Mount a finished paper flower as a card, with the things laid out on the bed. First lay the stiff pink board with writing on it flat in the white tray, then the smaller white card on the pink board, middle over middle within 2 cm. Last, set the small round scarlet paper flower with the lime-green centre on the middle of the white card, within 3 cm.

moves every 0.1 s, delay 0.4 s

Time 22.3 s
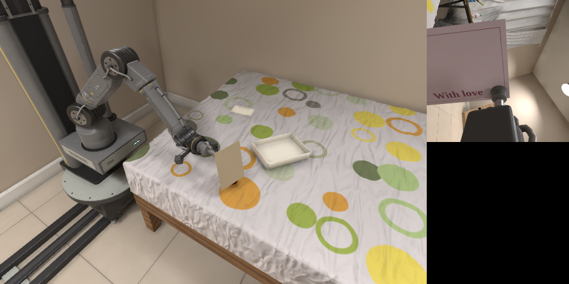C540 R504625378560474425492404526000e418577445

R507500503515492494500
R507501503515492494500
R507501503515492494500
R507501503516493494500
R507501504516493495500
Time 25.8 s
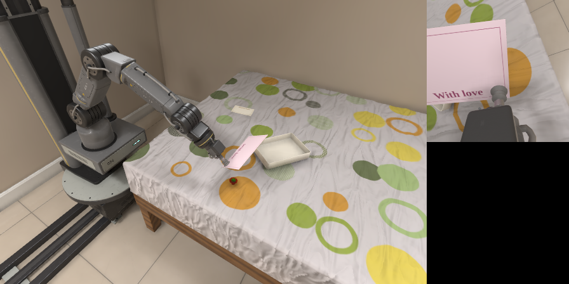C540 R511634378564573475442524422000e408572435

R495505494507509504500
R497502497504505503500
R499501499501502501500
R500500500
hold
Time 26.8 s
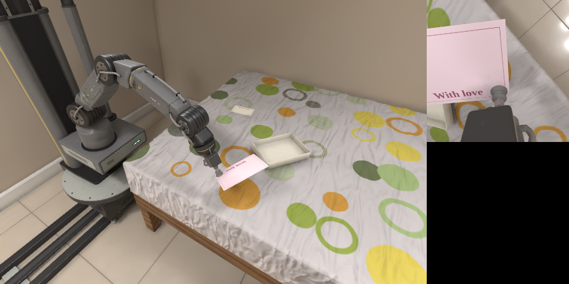C540 R505638370540588475416524451000e416578435

B500548501
B501555501
B502560501
B501563501
B501563501
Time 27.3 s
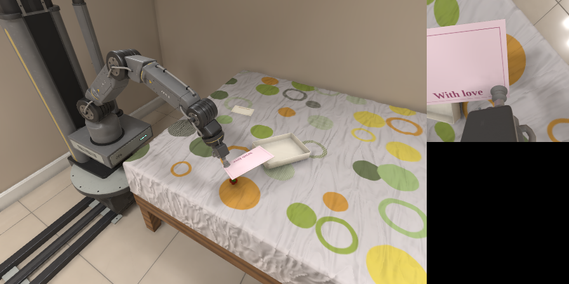C540 R512638383540588475416524451000e422578445

B502561501
B501558501
B501552500
B501544500
B500534501
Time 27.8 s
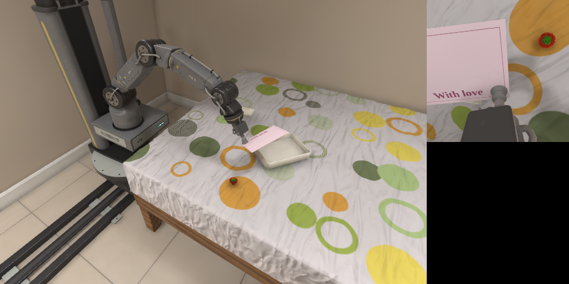C540 R531638413541588475417524451000e440578474

B501524501
B501512500
hold
hold
hold
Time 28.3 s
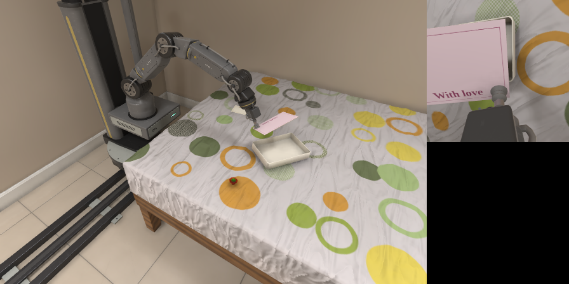C540 R544638435541588475417524450000e454578497

hold
hold
R502510498502500503500
R505520495504500507500
R507525493506500510500
R508525493508501512500
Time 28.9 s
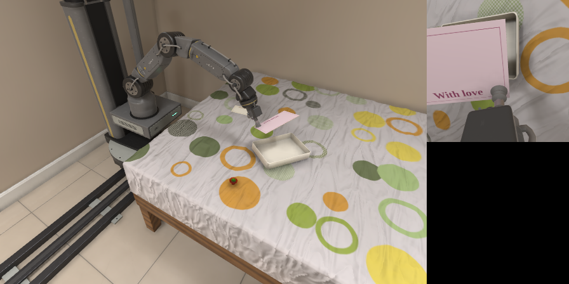C540 R545638436541588475417524450000e456578499

R507527494509501514500
R505527495509500514500
R503526497506500510500
R502525498503501505500
R501519499502500502500
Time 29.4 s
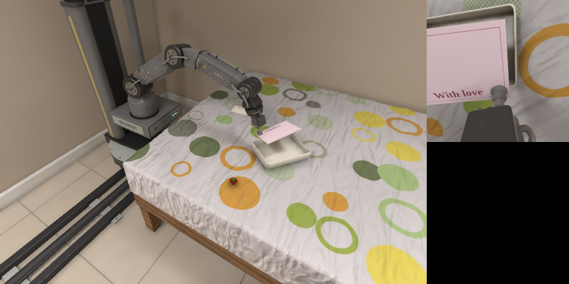C540 R547647434530594482414518452000e464592493

R501515500
R501509500
R500506500
R500503500
R500502500500500500530
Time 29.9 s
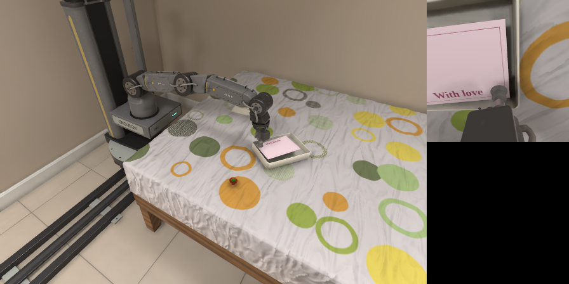C540 R549662432511599493411507454000e471616483

hold
hold
hold
hold
hold
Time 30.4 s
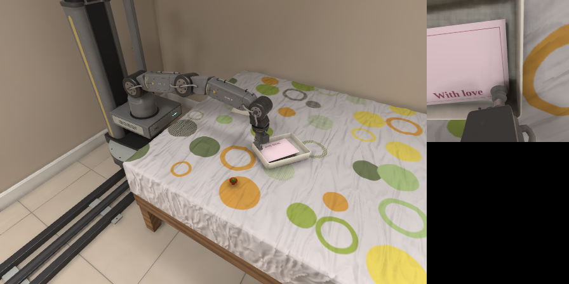C540 R549665432511599493411507454000e471617484

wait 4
R500500499
hold
hold
hold
R500497500
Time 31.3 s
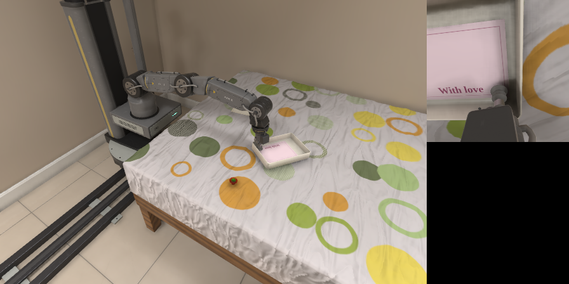C540 R549665432511599493411507454040e471617484

R500492500
R499482501498501497500
R499474504496502494500
R499469510495504490500
R497471515494507486500
R495472521494509484500
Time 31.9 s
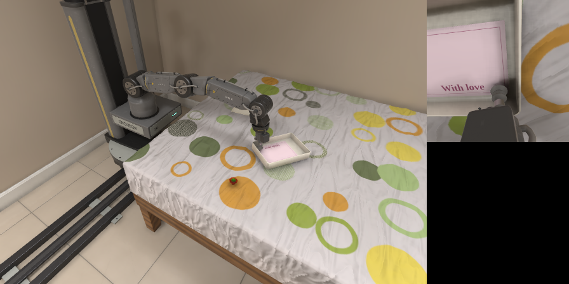C540 R549663431512599493411507455040e471617483

R495479524496510485500
R494485526499511486500
R493489529502512487500
R493492534505513489500
R493495538508514493500
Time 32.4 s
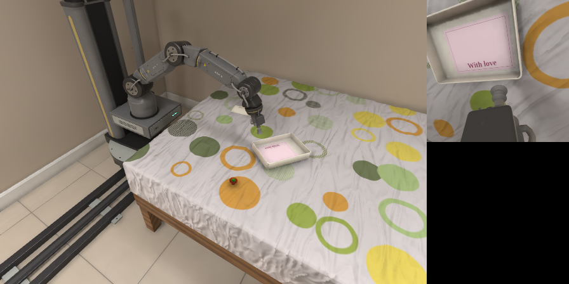C540 R548647439533592480410525464040e462587497

R493498540511514495500
R493501540512514496500
R492503540511514497500
R492505540511514497500
R492506540512514497500
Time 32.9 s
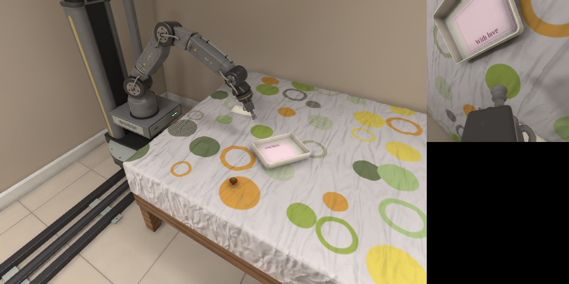C540 R544642458546586478411545490040e452571511

R492508539512514497500
R493510537511514500500
R494510535512513504500
R495510531511512508500
R495510527510512511500
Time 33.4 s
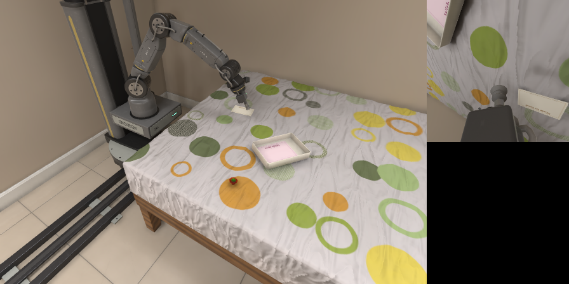C540 R539644480547587484417549525040e445565521

R495510527509511512500
R494511527508511512500
R495513528506511513500
R495515528505510515500
R495517528504508515500
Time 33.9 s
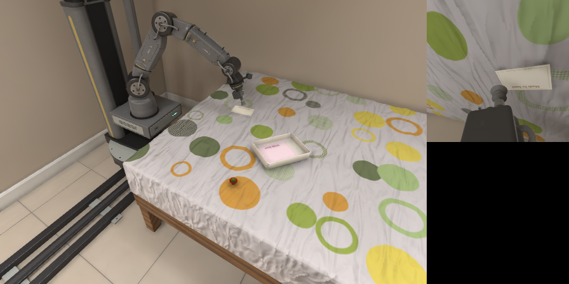C540 R536650498532594493422531554040e445566529

R495519527503506513500
R496520520502504508500
R497518513501502504500
R498510506
R500503502
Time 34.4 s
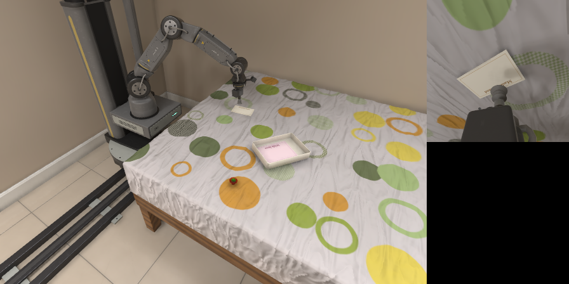C540 R533658514506600499428505570040e453572536

hold
hold
R499504500
R497507499
R498507499
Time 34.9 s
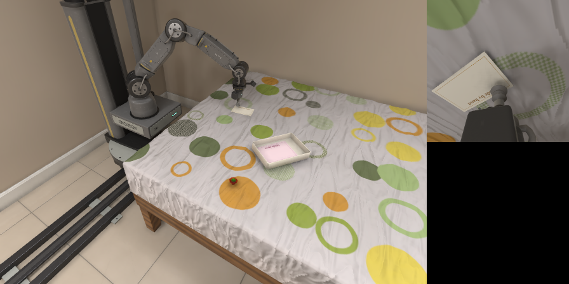C540 R532664519500600500430500572040e456575539

R500504500
R500503500
R500502500
hold
R500500500500500500460
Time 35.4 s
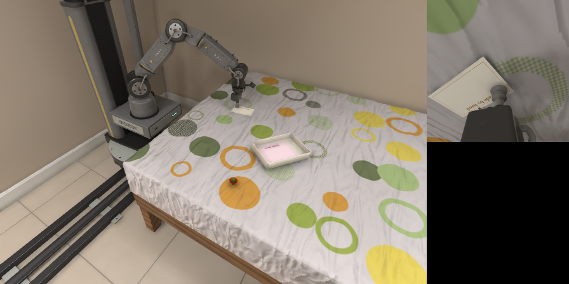C540 R531667519500600500430500572040e457576539

hold
hold
hold
hold
hold
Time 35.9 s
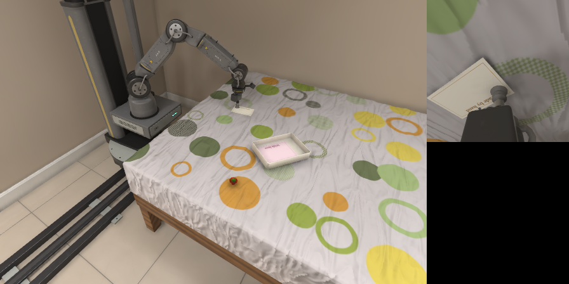C540 R531667519500600500430500572040e457576539

hold
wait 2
R500497500
R500493500
R500488500
R500483499
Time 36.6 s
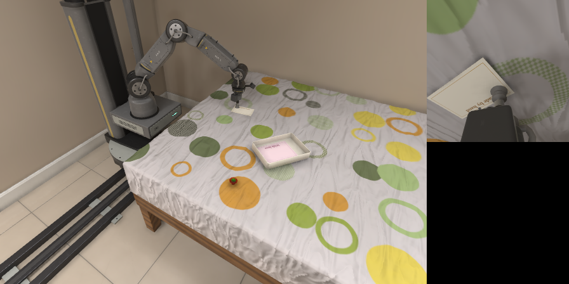C540 R531667519500600500430500572000e457576539

R501476495500499497500
R503471489499498493500
R505473479498496488500
R506478472497494485500
R507484469495492484500
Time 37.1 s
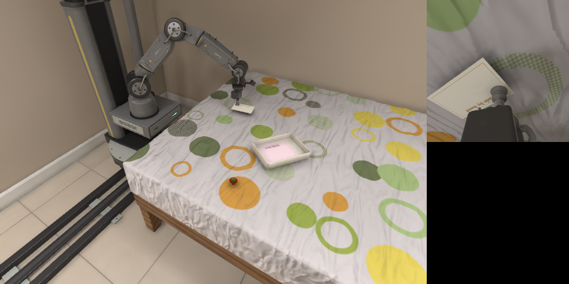C540 R531662518500600500430500572000e455574539

R508489468494491484500
R508493467493492485500
R508494466491492486500
R509496462489490489500
R510497456489489493500
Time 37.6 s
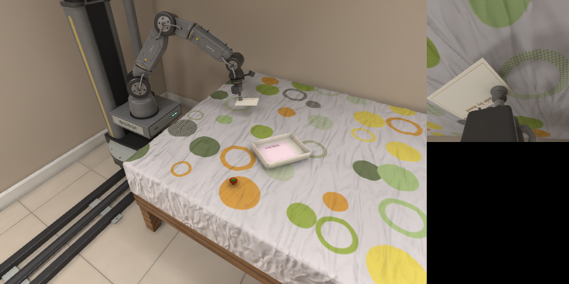C540 R534649506523597496426520564000e446566533

R511499451489489498500
R512501448488489501500
R513503447488488502500
R512504448489488503500
R512505448489488503500
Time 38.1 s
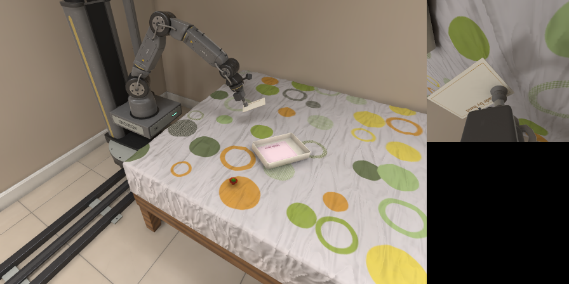C540 R539646485546588487423546544000e445565524

R512505448489489503500
R512506448490491503500
R511507451492493503500
R509507460496495504500
R507505471500498505500
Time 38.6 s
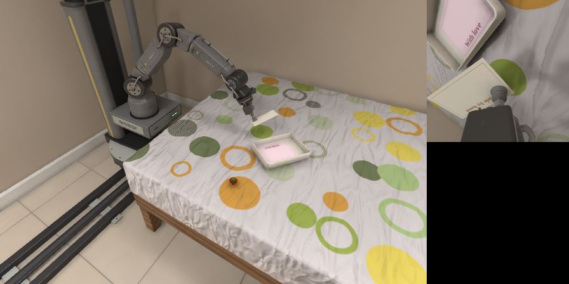C540 R546647459546587479415549517000e455574511

R504503484
R501501495500500501500
hold
hold
R502505499502500504500
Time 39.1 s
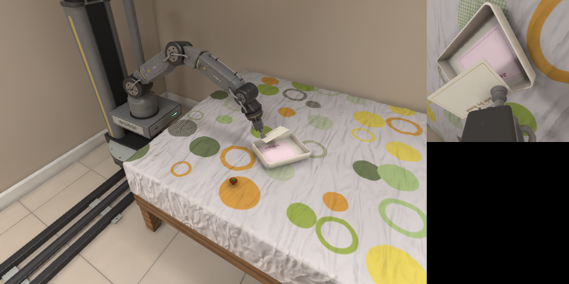C540 R552651432541588475409542499000e464588497

R504511498505500508500
R504513498507500511500
R504512499507501511500
R503514499506501510500
R502514499505500507500
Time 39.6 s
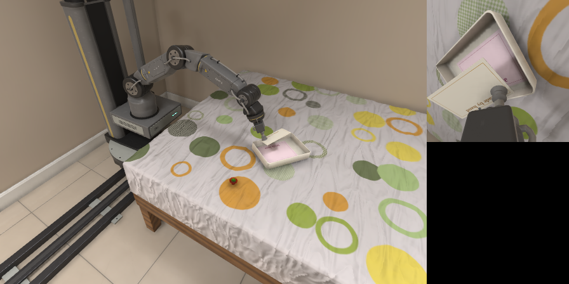C540 R552652431540588475409541499000e465592495

R501513499503500504500
R501511500
R501508500
R500506500
R500504500
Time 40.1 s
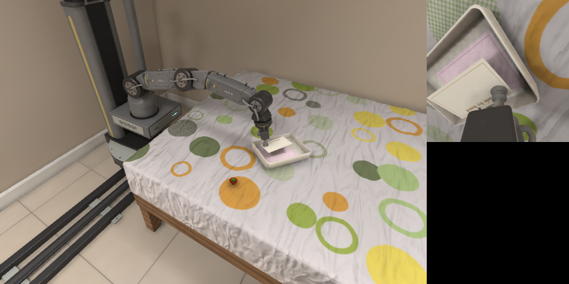C540 R554660430521597487402522504000e471614485

R500501500500500500530
R500501500
hold
hold
hold
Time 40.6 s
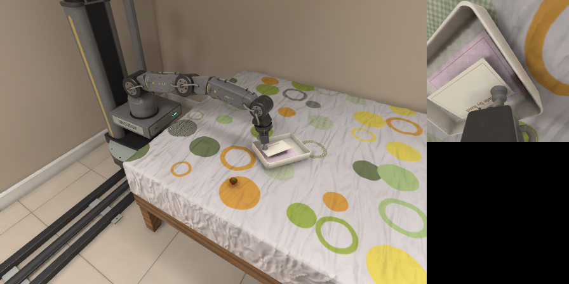C540 R554664430520597487402520504000e472617484

hold
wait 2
R500497500
R500492499500500499500
R499484498498500497500
R496478495497501495500
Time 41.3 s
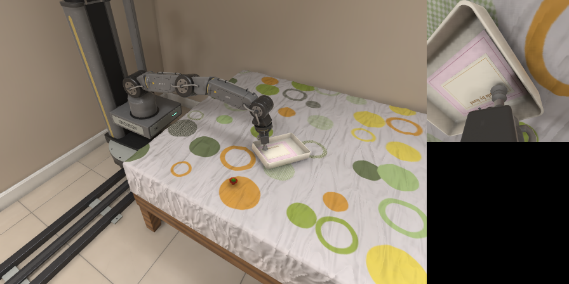C540 R554664430519597488402520504040e472618484

R492474489495503491500
R487476483493505487500
R483479479492507486500e483456515
R480485475492508487500
R475490468495509491500
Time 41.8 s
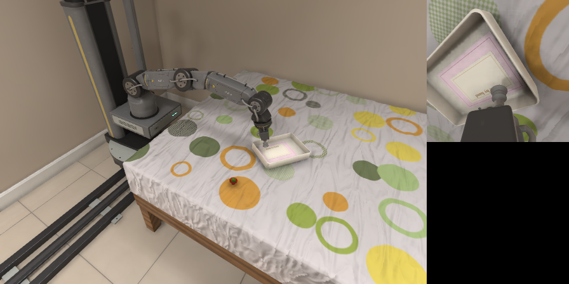C540 R554659429523596486403523504040e470610486

R471493462498510495500
R470496460500511497500
R470499460501512499500
R470503460501511499500
R471504461501511499500
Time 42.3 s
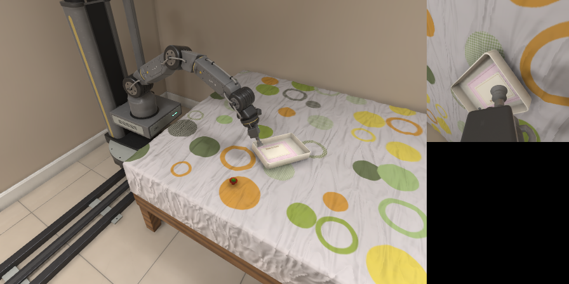C540 R545648418541586470412546510040e461589491

R471505462502510499500
R474506465502508500500
R479505471503504502500
R485504479504502504500
R491502489503501503500
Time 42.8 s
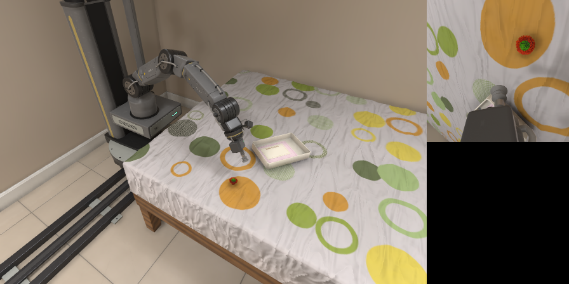C540 R528647395538585462418549529040e457592481

hold
hold
hold
R503508507
R505516514
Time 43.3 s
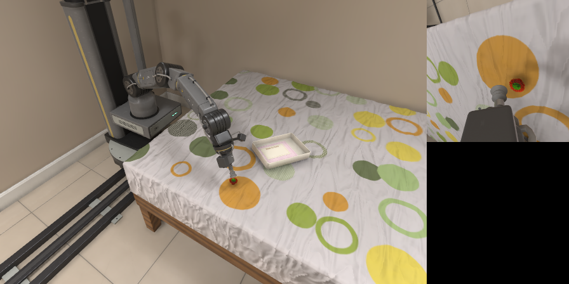C540 R517650379530588463420544540040e454601471

R504520515
R503521512
R502518507
R501514503
R500510501
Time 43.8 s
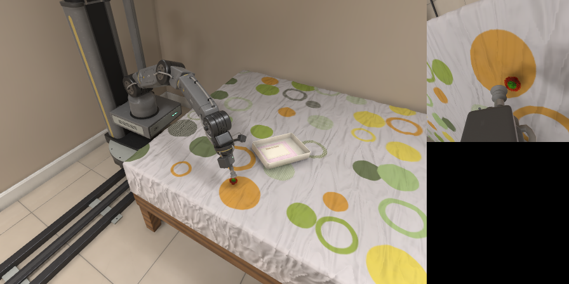C540 R518654383530588464420544540040e455599473

R500506500
R500504499
R500503499
hold
R500501500501500500460
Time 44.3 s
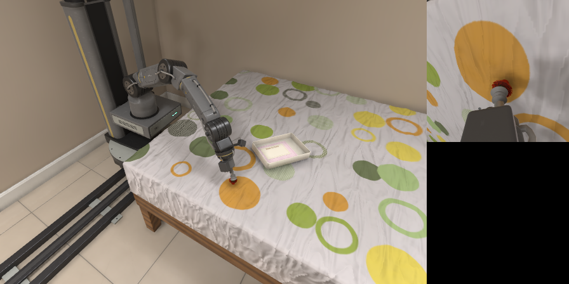C540 R518662386530588464420544540040e457598475

hold
hold
hold
hold
hold
